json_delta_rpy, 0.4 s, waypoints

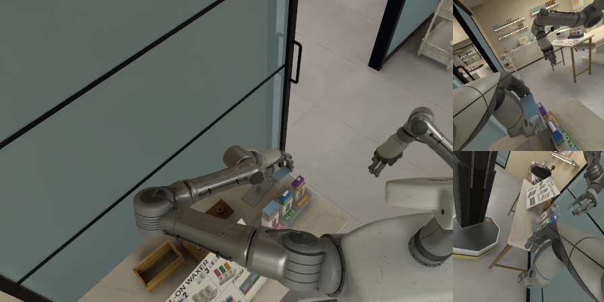R 525 -209 211, 2 -3 -100, -36 93 -4, 57, tips 13 14 134, 26 87 136, 7 87 135, -11 43 71. L 518 182 276, -10 -29 -95, -56 81 -19, 55, tips 12 -13 134, 26 -85 135, 7 -84 135, -11 -47 60. Base. Camera -165 361 1438, 57 1 -82, -10 -99 -8

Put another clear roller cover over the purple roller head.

{"right": {"position": {"x": -0.1, "y": -0.1, "z": 0.1}, "rotation": {"roll": 0.1, "pitch": 0.0, "yaw": 0.0}, "thumb": {"thumb_x": -0.5, "thumb_y": -0.3, "thumb_z": 0.0}, "index": {"index_x": -0.1, "index_y": -0.2, "index_z": 0.0}, "middle": {"middle_x": 0.0, "middle_y": -0.2, "middle_z": 0.0}, "ring": {"ring_x": 0.0, "ring_y": 0.4, "ring_z": -0.5}}, "left": {"position": {"x": 26.6, "y": -71.1, "z": -29.1}, "rotation": {"roll": -0.1, "pitch": -0.8, "yaw": 5.0}, "grip": 0.39, "thumb": {"thumb_x": 1.1, "thumb_y": -12.9, "thumb_z": -1.2}, "index": {"index_x": -1.2, "index_y": 5.9, "index_z": -0.2}, "middle": {"middle_x": -0.3, "middle_y": 6.0, "middle_z": -1.1}, "ring": {"ring_x": 0.0, "ring_y": 0.6, "ring_z": 0.1}}, "base": {"forward": 0.0, "left": 0.1, "turn_left": 0.0}}
